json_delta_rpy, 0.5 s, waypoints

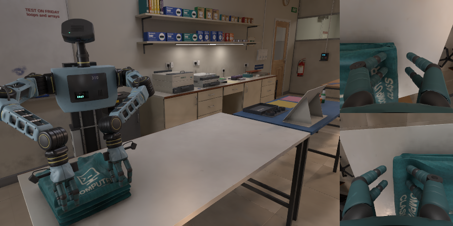R 619 -195 868, 23 5 -97, -96 -17 -24, 40, tips 19 -28 131, 19 28 131, -19 28 131, -19 -28 131. L 584 1 868, 24 4 -97, 96 16 24, 40, tips 19 28 131, 19 -28 131, -19 -28 131, -19 28 131. Base. Camera 1341 -201 1346, -84 47 -27, 50 87 -3

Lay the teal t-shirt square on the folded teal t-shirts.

{"right": {"position": {"x": -0.8, "y": 0.1, "z": 14.6}, "rotation": {"roll": -0.3, "pitch": 0.4, "yaw": 0.0}, "grip": 0.44, "thumb": {"thumb_x": 0.0, "thumb_y": -5.0, "thumb_z": 0.0}, "index": {"index_x": 0.0, "index_y": 5.0, "index_z": 0.0}, "middle": {"middle_x": 0.0, "middle_y": 5.0, "middle_z": 0.0}, "ring": {"ring_x": 0.0, "ring_y": -5.0, "ring_z": 0.0}}, "left": {"position": {"x": -0.9, "y": 0.2, "z": 15.0}, "rotation": {"roll": 0.1, "pitch": 0.8, "yaw": 0.0}, "grip": 0.45, "thumb": {"thumb_x": 0.0, "thumb_y": 5.0, "thumb_z": 0.0}, "index": {"index_x": 0.0, "index_y": -5.0, "index_z": 0.0}, "middle": {"middle_x": 0.0, "middle_y": -5.0, "middle_z": 0.0}, "ring": {"ring_x": 0.0, "ring_y": 5.0, "ring_z": 0.0}}, "base": {"forward": 0.0, "left": 0.2, "turn_left": 0.0}}
